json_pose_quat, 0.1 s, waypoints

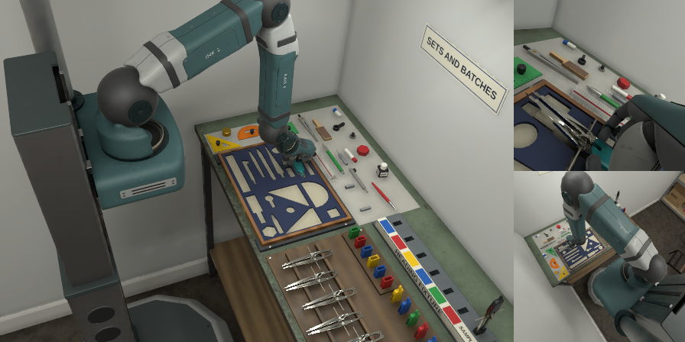R 524 135 839, -2 19 -98, 100 -2 -3, 12, tips 18 28 107, 18 64 108, 6 45 63. Base. Camera -33 -840 1893, 29 66 -70, 93 -38 3
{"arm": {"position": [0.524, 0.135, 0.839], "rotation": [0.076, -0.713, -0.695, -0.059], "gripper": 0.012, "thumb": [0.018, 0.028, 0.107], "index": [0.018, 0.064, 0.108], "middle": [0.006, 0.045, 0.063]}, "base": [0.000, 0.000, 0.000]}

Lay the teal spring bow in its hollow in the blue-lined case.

{"arm": {"position": [0.524, 0.135, 0.837], "rotation": [0.075, -0.713, -0.694, -0.059], "thumb": [0.018, 0.027, 0.107], "index": [0.018, 0.065, 0.108]}, "base": [0.000, 0.000, -0.001]}
